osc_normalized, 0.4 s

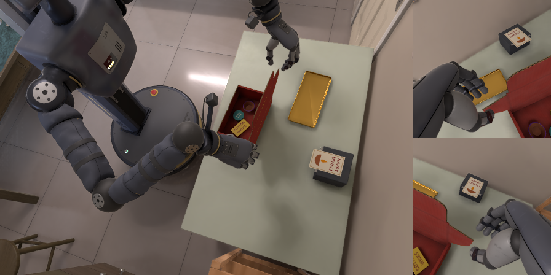R 620 -152 215, -5 31 -95, 100 -1 -6, 28, tips 15 25 124, 21 68 126, 4 68 125, -12 69 122, -28 71 109. L 641 139 216, -9 -29 -95, -99 7 7, 28, tips 15 -25 125, 21 -68 125, 4 -69 126, -12 -69 122, -28 -71 109. Base. Camera 737 -380 989, -27 26 -93, 92 36 -16

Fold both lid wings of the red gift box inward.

[0.041, 0.113, 0.000, -0.018, 0.020, -0.022, 0.42, 0.000, 0.000, 0.000, 0.000, 0.000, 0.000, 0.000, 0.000, 0.000, 0.000, 0.000, 0.000, 0.000, 0.000, 0.000, 0.010, 0.002, -0.010, 0.000, 0.000, 0.000, 0.41, 0.000, 0.000, 0.000, 0.000, 0.000, 0.000, 0.000, 0.000, 0.000, 0.000, 0.000, 0.000, 0.000, 0.000, 0.000, 0.000, 0.000, 0.000]
